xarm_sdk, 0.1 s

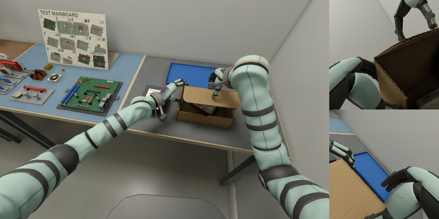R 538 -141 203, 11 10 -99, 99 4 12, 60, tips 13 3 105, 18 76 106, 4 76 105. L 574 -36 131, 40 -68 -61, -62 30 -73, 58, tips 12 -5 105, 17 -78 105, 4 -75 105. Base. Camera 122 6 607, 60 5 -80, 7 -100 -1
right.set_servo_cartesian([538.4, -140.9, 203.4, 173.1, -5.6, 92.9])
right.set_gripper_position(629)
right.move_thumb(13.0, 3.3, 104.7)
right.move_index(18.1, 75.6, 105.7)
right.move_middle(3.5, 75.5, 105.2)
left.set_servo_cartesian([573.7, -35.8, 131.0, -129.9, -17.7, -135.6])
left.set_gripper_position(616)
left.move_thumb(11.8, -5.3, 104.6)
left.move_index(17.5, -77.5, 105.4)
left.move_middle(3.6, -75.0, 105.5)
base.move(0.0, 0.0, 0.0)

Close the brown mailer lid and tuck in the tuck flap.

right.set_servo_cartesian([538.4, -141.6, 181.1, 175.0, -5.8, 92.7])
right.set_gripper_position(634)
right.move_thumb(13.1, 3.0, 104.7)
right.move_index(18.2, 75.8, 105.7)
right.move_middle(3.5, 75.3, 105.2)
left.set_servo_cartesian([575.0, -36.2, 130.4, -130.0, -17.6, -135.6])
left.set_gripper_position(583)
left.move_thumb(12.8, -5.4, 105.1)
left.move_index(17.5, -76.4, 105.9)
left.move_middle(3.6, -76.0, 105.5)
base.move(0.0, -0.1, 0.0)
